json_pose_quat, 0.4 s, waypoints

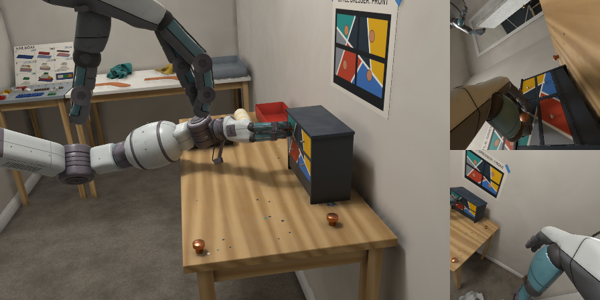R 687 -249 414, 0 0 -100, 100 0 0, 119, tips 21 -14 152, 30 130 154, 6 130 155. L 995 327 151, 100 1 0, -1 94 -34, 22, tips 21 -36 153, 34 -79 154, 9 -78 154. Base. Camera 749 -716 536, 7 92 -38, 99 -10 -7
{"right": {"position": [0.687, -0.249, 0.414], "rotation": [0.000, -0.707, -0.707, 0.000], "gripper": 0.119, "thumb": [0.021, -0.014, 0.152], "index": [0.030, 0.130, 0.154], "middle": [0.006, 0.130, 0.155]}, "left": {"position": [0.995, 0.327, 0.151], "rotation": [0.695, -0.126, 0.697, -0.122], "gripper": 0.022, "thumb": [0.021, -0.036, 0.153], "index": [0.034, -0.079, 0.154], "middle": [0.009, -0.078, 0.154]}, "base": [0.000, 0.000, 0.000]}

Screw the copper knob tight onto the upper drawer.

{"left": {"position": [0.995, 0.327, 0.152], "rotation": [0.700, -0.087, 0.704, -0.082], "gripper": 0.002, "thumb": [0.024, -0.060, 0.146], "index": [0.032, -0.068, 0.151], "middle": [0.009, -0.067, 0.150]}}
